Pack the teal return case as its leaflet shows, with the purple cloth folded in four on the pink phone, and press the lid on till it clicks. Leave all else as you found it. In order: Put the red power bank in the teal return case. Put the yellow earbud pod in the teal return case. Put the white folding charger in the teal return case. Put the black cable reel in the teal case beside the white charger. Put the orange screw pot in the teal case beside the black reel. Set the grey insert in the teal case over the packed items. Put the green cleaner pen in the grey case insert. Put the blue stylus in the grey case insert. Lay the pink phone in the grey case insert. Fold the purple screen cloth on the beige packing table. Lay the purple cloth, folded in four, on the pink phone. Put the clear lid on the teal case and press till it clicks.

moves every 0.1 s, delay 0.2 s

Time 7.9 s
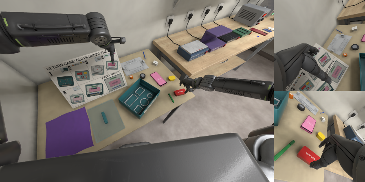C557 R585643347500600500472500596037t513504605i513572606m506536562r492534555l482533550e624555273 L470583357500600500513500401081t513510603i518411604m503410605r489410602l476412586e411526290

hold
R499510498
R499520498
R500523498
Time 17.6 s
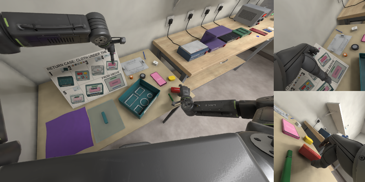C557 R581650347509581558513441580035t512507604i513572605m505537561r492534554l482533547e618574276 L470583357500600500513500401081t513510603i518411604m503410605r489410602l476412586e411527290

R500489503486500502500l501500501
R500490506482500503500l501500502
R500492507479500503500
R501492507478500504500l500500501
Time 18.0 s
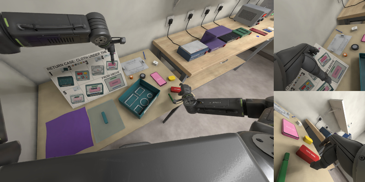C557 R581647347508587549514450586038t512505604i513574605m505537562r492534555l482533549e620571275 L470583357500600500513500401081t513510603i518411604m503410605r489410602l476412586e411527290

R501492507477500504500
R500492508477500504500
R500493507477500504500e496484514
R499494506479499504500e495488514
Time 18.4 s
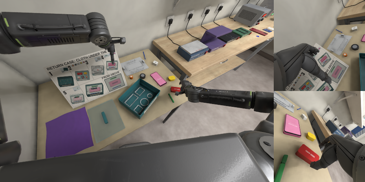C557 R581645350504597524516476596038t512505604i513574605m505537562r492534555l482533550e622565275 L470583357500600500513500401081t513510603i518411604m503410605r489410602l476412586e411527290

R500495504486500503500e495491512
R499497502493500501500e497495507
hold
R499499499499500500500
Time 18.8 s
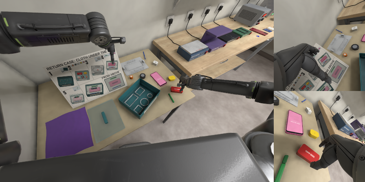C558 R581643351500600502516498599038t512505604i513574605m505537562r492534555l482533550e621560278 L470583357500600500513500401081t513510603i518411604m503410605r489410602l476412586e411526290

hold
hold
hold
R497509501500499500500
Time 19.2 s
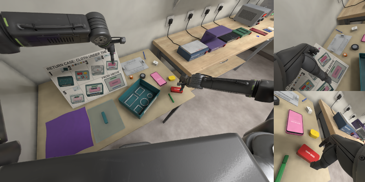C557 R581643351500600500516500599038t512505604i513574605m505537562r492534555l482533550e620559279 L470583357500600500513500401081t513510603i518411604m503410605r489410602l476412586e411526290

R494519502
R494523502500499499500
R495520501
R498517500
R499514499
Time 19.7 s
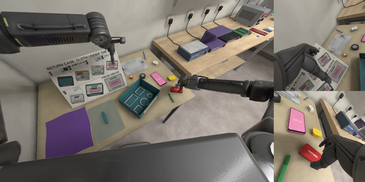C557 R580649352500600500515500599038t512505604i513574605m505537562r492534555l482533550e618562282 L470583357500600500513500401081t513510603i518411604m503410605r489410602l476412586e411526290

R499509499
hold
R499500499
hold
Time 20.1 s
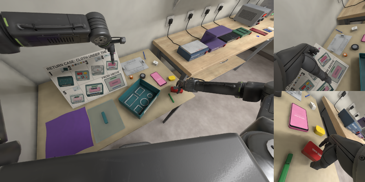C557 R580654352500600500515500599038t512505604i513574605m505537562r492534555l482533550e616565284 L470583357500600500513500401081t513510603i518411604m503410605r489410602l476412586e411526290

hold
Rt500505500i500495500
hold
Rt500505500i500495500
Rt500504500i500495500
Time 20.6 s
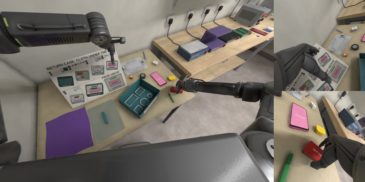C557 R580654352500600500515500599034t512507604i513571605m505537562r492534555l482533550e616565284 L470583357500600500513500401081t513510603i518411604m503410605r489410602l476412586e411526290

Rt500504500i500495500
Rt500504500i500495500
Rt500504500i500495500
Rt500503500
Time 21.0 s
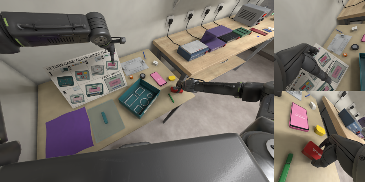C557 R580654352500600500515500599026t513512604i513565605m505537562r492534555l482533550e616565284 L470583357500600500513500401081t513510603i518411604m503410605r489410602l476412586e411526290

Rt501511499i501488498m500500498r500500499l500500499
Rt501520496i502481495m500500497r500500497l500500498
R500493499t502523495i503478494l501500498
R500482499t502524494i503477493m500500497l501500498
R497467498501499500500r500500498l501500498
R491456496500497500500m500500497r500500498l500500498
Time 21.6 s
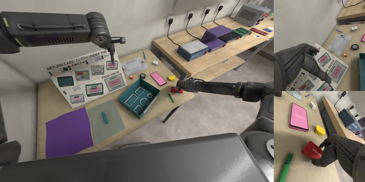C558 R580653352500600500515500599023t513514604i513563605m505537559r492534553l483533548e617565283 L470583357500600500513500401081t513510603i518411604m503410605r489410602l476412586e411526290

R480451494500493500500i503477494r500500498l500500498
R465454491500488500500
R452461487500484500500m500500498r500500498l500501498e498487506
R444469485500481500500
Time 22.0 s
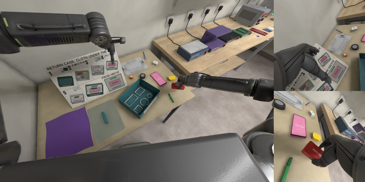C557 R576639351500600500509500600023t513514604i512563605m505537556r492534550l483533545e620560280 L470583357500600500513500401081t513510603i518411604m503410605r489410602l476412586e411526290

R440479484500479500500
R437489483500478500500t501523494i504476493m500501498r499501499l500501499
R435495483500478500500
R434498482500478501500
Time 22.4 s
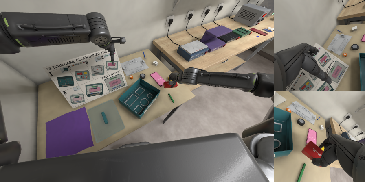C557 R556629346500600501486499599023t513514604i512563605m505537554r492534549l482534544e619556283 L470583357500600500513500401081t513510603i518411604m503410605r489410602l476412586e411527290

R434498482499478501500r500501499l500501499e472504532
R434499482500477501500e469501533
R434498482500477500500
R435498482500477500500
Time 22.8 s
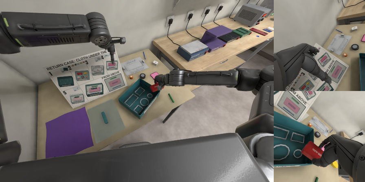C557 R533628341500600500460500592023t512515604i513563605m505538553r491535548l482535543e611558292 L470583357500600500513500401081t513510603i518411604m503410605r489410602l476412586e411526290

R435498482500478500500
R435499482500478501500e455502529
R440502483500480501500
R451508486500483501500
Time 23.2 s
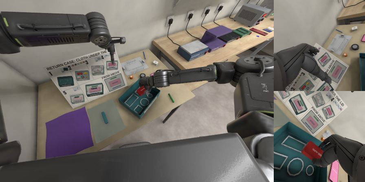C558 R510628334501600500436500577023t512515604i513563605m505538553r492535547l482535542e598559304 L470583357500600500513500401081t513510603i518411604m503410605r489410602l476412586e411526290

R466518490500488500500
R483529494
R494536497
R500539499e493524497
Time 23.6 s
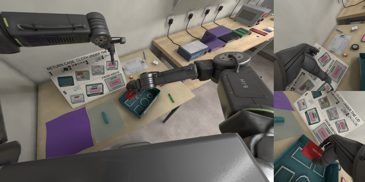C558 R494632330500600500422500563023t512515604i513563605m505538553r492535547l482535542e584561311 L471583357500600500513500401081t513510603i518411604m503410605r489410602l476412586e412526290

R501532499500500501500e494519497
R501519499
hold
R500502499
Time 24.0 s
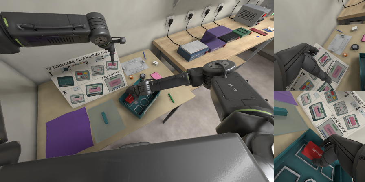C558 R493645330500600500422500562023t512515604i513563605m505538553r492535547l482535542e580570311 L470583357500600500513500401081t513510603i518411604m503410605r489410602l476412586e411527290

hold
hold
hold
hold
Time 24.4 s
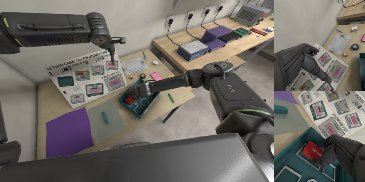C558 R493647330500600500422500562023t512515604i513563605m505538553r492535547l482535542e580571310 L471583357500600500513500401081t513510603i518411604m503410605r489410602l476412586e411527290

hold
Rt503523494r500501499
R502499499
hold
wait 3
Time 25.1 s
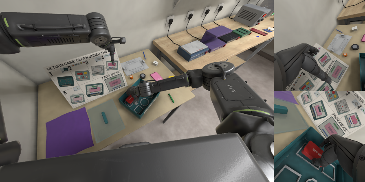C558 R493647330500600500422500562023t513515604i513563605m505538553r492536547l482535542e580571310 L471583357500600500513500401081t513510603i518411604m503410605r489410602l476412586e411527290

R500507499501500499500
R499514500501501498500
R499516500
R499513499
R500509499
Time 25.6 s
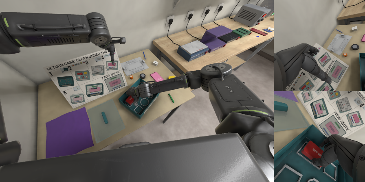C558 R493650330501600501422500563023t513515604i513563605m505538553r492536547l482535542e579573310 L471583357500600500513500401081t513510603i518411604m503410605r489410602l476412586e411527290

R500507499
R501504499
hold
hold
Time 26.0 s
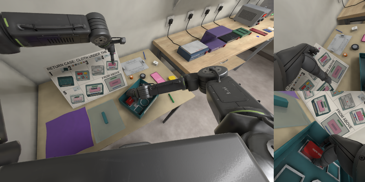C558 R493654330502600501422501563023t513515604i513563605m505538553r492536547l482535542e578576310 L471583357500600500513500401081t513510603i518411604m503410605r489410602l476412586e411527290

R500500499
hold
Rt501517497i501482496
Rt500506499i500494499
Rt500499500i500501500
Ri501501500
Rt501499500i501502500
Rt500498500i500502500
Rt500495500i500505500m500500501r500499501l500499501
Rt500496500i500504500m500499505l501498502
Rt500498500i500502500m500498506r500500504l500499503
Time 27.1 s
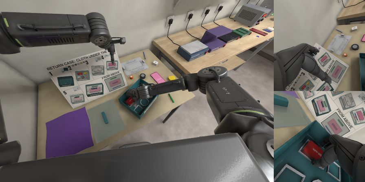C557 R493654330501600501422501563029t513511604i513567605m505538553r492536547l482535542e578576309 L471583357500600500513500401081t513510603i518411604m503410605r489410602l476412586e411527290

Rm500499506r500499503l500499503
R500498499m500500505r500499506l500499505
R500488499t500501500
R500476499r500500504l501500503
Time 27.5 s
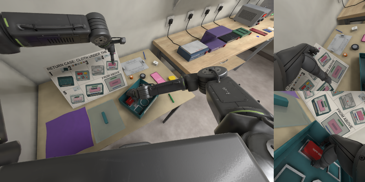C557 R493654330501600501422501563032t513508604i513570605m505536560r492535550l482533546e578576309 L471583357500600500513500401081t513510603i518411604m503410605r489410602l476412586e411527290

R500461499e506473507
R501452499r500500501e507468507
R507451503500501500500i499500500e512467504
R515458508500503500500e516470500
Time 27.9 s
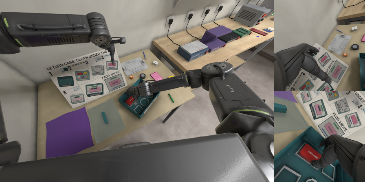C558 R493644330501600501422500563032t513509604i513570605m505537562r492534555l482533550e579572310 L471583357500600500513500401081t513510603i518411604m503410605r489410602l476412586e411526290

R530473517500506500500
R543487525499509500500
R552496531499511500500
R555500533500512500500
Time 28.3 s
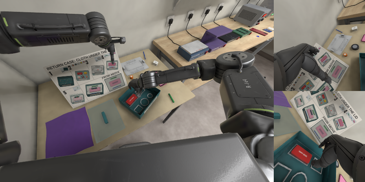C557 R500631334501600501425500567032t513509604i512570605m505537562r492534555l482533550e586561311 L471583357500600500513500401081t513510603i518411604m503410605r489410602l476412586e412526290

R555500533500512500500e528492483
R555501533500512500500e525489484
R554500533500511500500
R555501532501511500500
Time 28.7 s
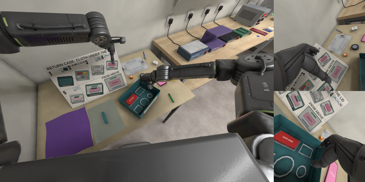C558 R519631346501600500436500577032t513509604i512570605m505537562r492534555l482533550e597558304 L470583357500600500513500401081t513510603i518411604m503410605r489410602l476412586e411526290

R555501532501511500500
R555502532501512500500
R555503533500512500500
R554505533500512500500e504497496
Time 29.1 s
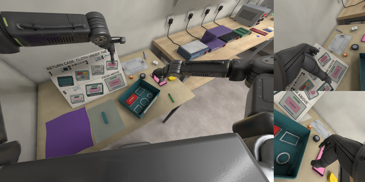C558 R539631359500600500447500585032t513509604i512570605m505537562r492534555l482533550e605555299 L470583357500600500513500401081t513510603i518411604m503410605r489410602l476412586e411526290

R554506533500512499500e500498500
R553507532501511499500e497499503
R553508532501511499500
R549509530501511500500
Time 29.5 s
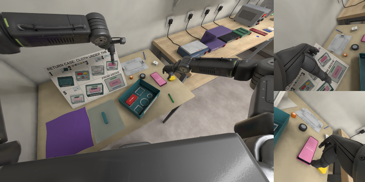C557 R558634371500600499460500592032t513509604i512570605m505537562r492534555l482533550e607555296 L470583357500600500513500401081t513510603i518411604m503410605r489410602l476412586e411526290

R536516522501509500500
R521522513
R509519505
R503511501
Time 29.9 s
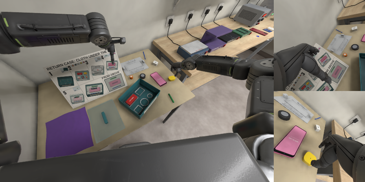C558 R574639381499600500471500596032t513509604i512570605m505537562r492534555l482533550e606557298 L470583357500600500513500401081t513510603i518411604m503410605r489410602l476412586e411527290

hold
hold
hold
hold
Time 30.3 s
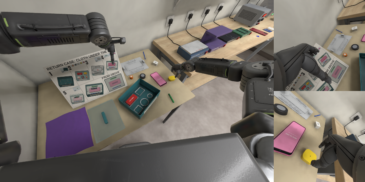C558 R576643382500600500472499596032t513509604i512570605m505537562r492534555l482533550e604560299 L470583357500600500513500401081t513510603i518411604m503410605r489410602l476412586e411526290

R498499498
R497499498
hold
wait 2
R498509498499501500500t499497500i500503500
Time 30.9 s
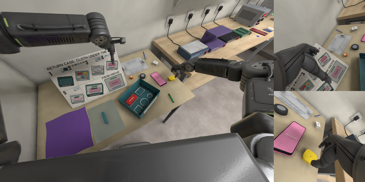C558 R576643382500600501472499596032t513509604i512570605m505537562r492534555l482533550e604560299 L470583357500600500513500401081t513510603i518411604m503410605r489410602l476412586e411527290

R498519497t499495500i500504500
R498523497t500496500
R498520498500501500500
R498516498
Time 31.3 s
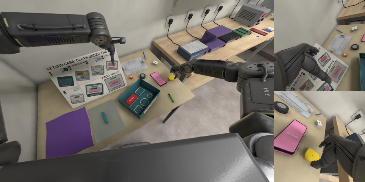C558 R575647381500600499473500596036t512506604i512573605m505537562r492534555l482533550e603562300 L470583357500600500513500401081t513510603i518411604m503410605r489410602l476412586e411527290

R499513498
R499508498
hold
hold
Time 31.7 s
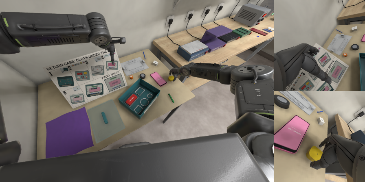C558 R575653381500600499473501596038t513505604i512573605m505537562r492534555l482533550e600566301 L470583357500600500513500401081t513510603i518411604m503410605r489410602l476412586e411526290

R499499498
hold
Rt500504500i501498500
Rt500506500i501496500
Ri500496500
Rt500504500i500495500
Rt500504500i500495500
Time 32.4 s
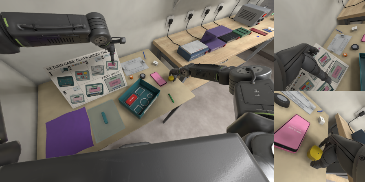C558 R575654381500600499473501596034t513508604i513572605m505537562r492534555l482533550e600567301 L470583357500600500513500401081t513510603i518411604m503410605r489410602l476412586e411526290

Ri500495500
Rt500504500i500495500
Rt500504500i500495500
Rt499500500i500499500
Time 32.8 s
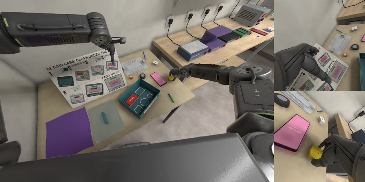C558 R575654381500600499473501596026t513513604i513565605m505537562r492534555l482533550e600567301 L470583357500600500513500401081t513510603i518411604m503410605r489410602l476412586e411527290

Rt500508499i501491499m500500499r500500499
Rt501517497i502483496m500500497r500500497l500500498
Rt502523495i502478494
R499497498m500500497l500500498
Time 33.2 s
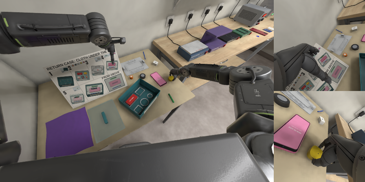C558 R575654381500600499473500596023t512514604i513563606m505537561r492534555l482533550e600567301 L470583357500600500513500401081t513510603i518411604m503410605r489410602l476412586e411526290

R499488498t502524494i503478494m500500497r500500498l501500498
R499476498r500500498e506484500
R495464496500499500500m500500497r500500498l500500498
R488458493500497500500
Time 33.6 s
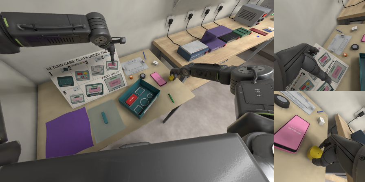C558 R575652381500600499473500596022t513515605i513562605m505537557r492534552l483533547e600566300 L470583357500600500513500401081t513510603i518411604m503410605r489410602l476412586e411526290

R473462486500493500500i502477493m500500498r500500498l500500498
R458470479500489500500
R448477475500487500500m500501498r500501498l500501498
R444479473500486500500e498489503
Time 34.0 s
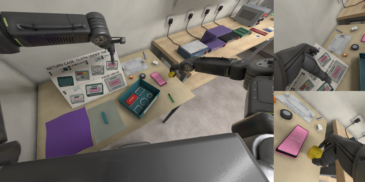C558 R569639379500600500468500595022t513515604i513562605m505537555r492534549l482533545e605558299 L470583357500600500513500401081t513510603i518411604m503410605r489410602l476412586e411526290

R443480472500485500500e495490505
R443481472500485500500e491490509
R442484472499484500500r499501499l500501500
R442489471499484500500
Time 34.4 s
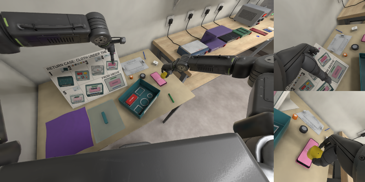C558 R551632370500600500453500588022t513515605i513562605m505538553r492535548l482534543e606554298 L470583357500600500513500401081t513510603i518411604m503410605r489410602l476412586e411527290

R442492471499484501500
R442496471500485501500
R442498471500485500500e474502518
R443500472500485500500e471500519
